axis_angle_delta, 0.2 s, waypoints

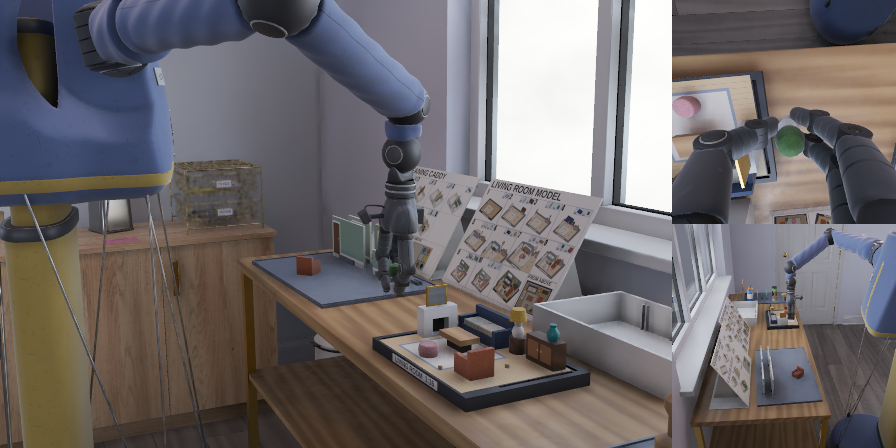R 606 -433 118, -3 5 -100, -6 100 5, 9, tips 0 -16 176, 15 16 178, -15 14 177. Base. Camera 196 -1858 508, 19 96 -18, 98 -20 -2

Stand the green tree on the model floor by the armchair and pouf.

position: 0.3 -6.6 0.0; rotation: -0.83 0.03 -0.55 0.7; gripper: 0.0; thumb: 0.0 1.0 -0.4; index: 0.0 -0.8 -0.3; middle: 0.0 -0.7 -0.3
base: 0.0 0.0 0.0
